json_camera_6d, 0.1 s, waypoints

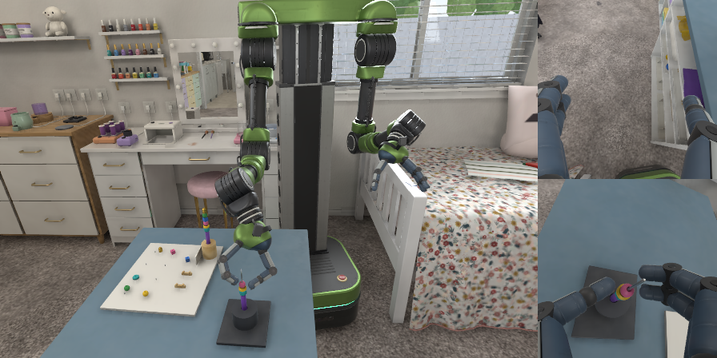R -59 237 689, -19 89 -42, -94 -29 -19, 24, tips 0 -21 130, 12 20 131, -12 19 130. L 393 21 946, -1 90 -44, -100 1 5, 126, tips 0 75 145, 12 -74 147, -12 -74 147. Camera 1333, -3 -91 -40
{"right": {"position": [-0.059, 0.237, 0.689], "rotation": [0.287, -0.365, -0.886, -0.940, -0.286, -0.186], "gripper": 0.024, "thumb": [0.000, -0.021, 0.130], "index": [0.012, 0.020, 0.131], "middle": [-0.012, 0.019, 0.130]}, "left": {"position": [0.393, 0.021, 0.946], "rotation": [-0.051, -0.441, -0.896, -0.999, 0.012, 0.051], "gripper": 0.126, "thumb": [0.000, 0.075, 0.145], "index": [0.012, -0.074, 0.147], "middle": [-0.012, -0.074, 0.147]}}

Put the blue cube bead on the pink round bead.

{"right": {"position": [-0.069, 0.214, 0.717], "rotation": [0.297, -0.358, -0.885, -0.938, -0.285, -0.200], "gripper": 0.020, "thumb": [0.000, -0.019, 0.128], "index": [0.012, 0.018, 0.130], "middle": [-0.012, 0.018, 0.130]}, "left": {"position": [0.393, 0.021, 0.946], "rotation": [-0.059, -0.443, -0.895, -0.998, 0.008, 0.062], "gripper": 0.126, "thumb": [0.000, 0.075, 0.145], "index": [0.012, -0.074, 0.147], "middle": [-0.012, -0.074, 0.147]}}
